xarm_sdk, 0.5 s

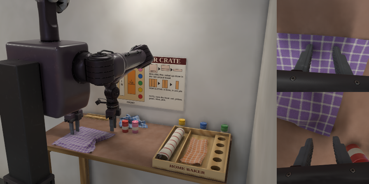R 458 9 53, 0 0 -100, 95 31 0, 36. L 377 227 13, 0 0 -100, 100 6 0, 36. Base. Camera -674 -824 672, 83 49 -28, 51 -86 0
right.set_servo_cartesian([458.4, 8.9, 53.4, 179.9, 0.2, 108.3])
right.set_gripper_position(278)
left.set_servo_cartesian([377.1, 226.8, 13.5, -179.9, 0.2, 93.7])
left.set_gripper_position(281)
base.move(0.0, 0.0, 0.0)

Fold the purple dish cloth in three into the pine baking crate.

right.set_servo_cartesian([429.9, 19.6, 64.2, 179.9, 0.3, 103.0])
left.set_servo_cartesian([375.5, 242.6, 11.7, -179.8, 0.1, 93.8])
base.move(0.0, 0.1, 0.0)
